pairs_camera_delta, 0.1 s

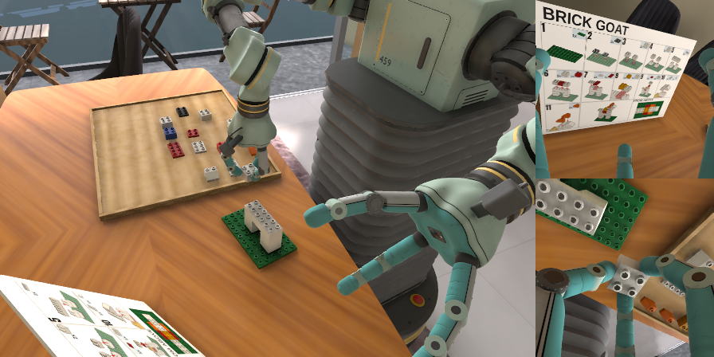R -37 -18 771, -6 73 68, -52 -60 61, 28, tips 0 -18 145, 22 12 146, -20 12 146. L 88 102 343, -84 53 -8, -50 -83 -23, 142, tips 0 82 147, 71 -41 147, -71 -41 147. Base. Camera 1345, 4 -76 -65

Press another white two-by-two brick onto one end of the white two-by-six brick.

R: position x=+28 y=+43 z=-54 rotation rx=-0.1 ry=-1.6 rz=-0.8 grip=-15 thumb thumb_x=+0 thumb_y=+5 thumb_z=-2 index index_x=-21 index_y=-6 index_z=-10 middle middle_x=+19 middle_y=-4 middle_z=-8 | L: position x=+0 y=+0 z=+0 | base forward=+0 left=+0 turn_left=+0.0
